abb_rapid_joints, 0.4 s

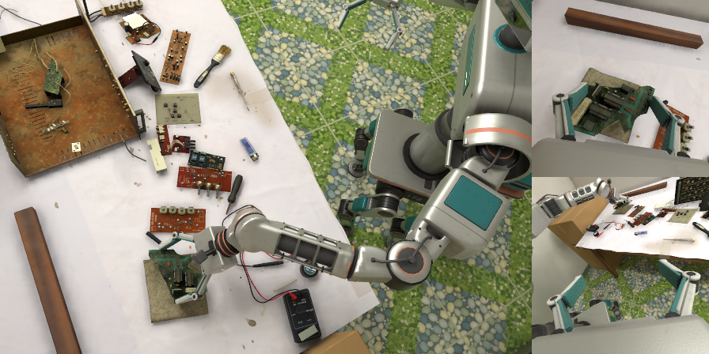R joints 62 34 -29 136 -124 90 -16, 468 -30 224, 15 85 -50, 94 -28 -18, 144. L joints 97 68 -88 71 -143 59 40, 756 744 60, 56 43 -70, 61 -79 0, 127. Torso joints 160. Camera 667 922 1171, -5 -42 -91, -95 -27 18
T_ROB_R: MoveAbsJ [61.8,34.4,-29.3,136.3,-123.8,89.9,-15.6], vmax, fine, tool0;
T_ROB_R: g_MoveTo 143.9;
T_ROB_L: MoveAbsJ [97.1,68.0,-87.7,70.5,-143.3,58.9,40.1], vmax, fine, tool0;
T_ROB_L: g_MoveTo 127.5;
Set_torso [160.2];

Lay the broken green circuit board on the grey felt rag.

T_ROB_L: MoveAbsJ [92.8,67.0,-87.6,64.8,-140.7,51.5,41.3], vmax, fine, tool0;
T_ROB_L: g_MoveTo 122.0;
